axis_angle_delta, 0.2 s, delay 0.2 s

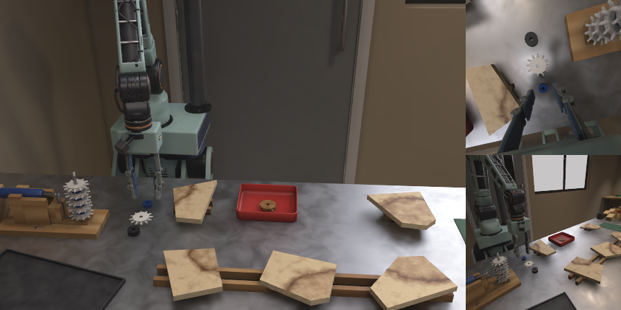R 374 88 47, 1 0 -100, 5 -100 0, 46. Camera 1420 468 743, -87 -13 -48, -14 99 -2

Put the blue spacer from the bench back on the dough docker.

position: 0.1 0.0 -1.7
